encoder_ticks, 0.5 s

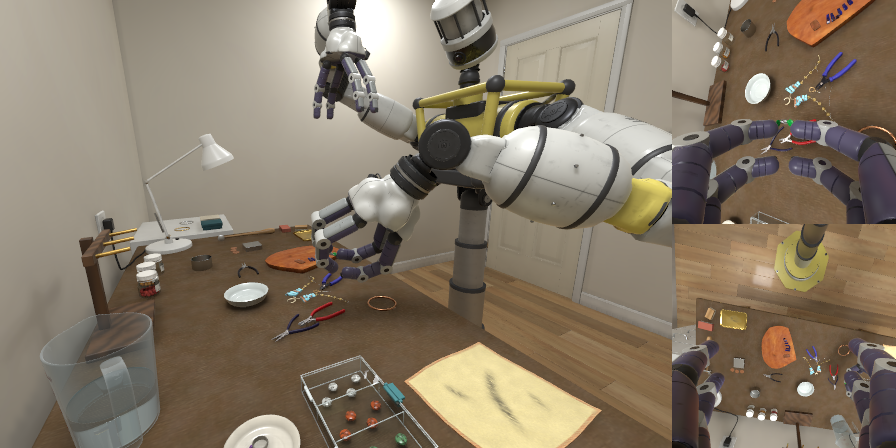R joints 118 12 -77 84 117 -110 -29, 571 0 509, 0 0 -100, -33 94 0, 202, tips 29 -117 235, 29 116 235, -29 116 235, -29 -116 235. L joints 36 62 -27 113 -103 68 -144, 749 421 131, 50 -43 -76, -86 -13 -49, 16, tips 29 21 210, 29 -21 210, -29 -19 209, -29 20 209. Torso joints 612. Camera 936 1043 381, -29 -93 -24, -95 31 -2
3386,2182,1172,3005,3375,797,1716,202,29,-117,235,29,116,235,-29,116,235,-29,-116,235,2455,2750,1738,3337,873,2827,409,16,29,21,210,29,-21,210,-29,-19,209,-29,20,209,612

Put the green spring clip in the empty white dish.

3385,2184,1173,3008,3375,800,1717,202,29,-117,235,29,116,235,-29,116,235,-29,-116,235,2684,2574,1577,3217,745,3088,510,13,29,20,210,29,-19,210,-29,-19,209,-29,20,209,612
